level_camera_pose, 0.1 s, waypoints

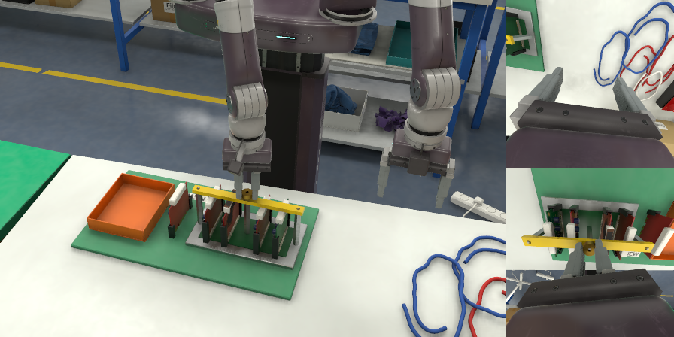R -9 779 906, 0 100 1, -100 0 5, 22. L 293 688 796, 0 100 0, 96 0 -30, 94. Base. Camera 1678, 0 62 78, 100 0 0
R498695477500600501400500505022 L573672449500600500596500470094 B500500500

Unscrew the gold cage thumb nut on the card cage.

R498695476500600501400500505032
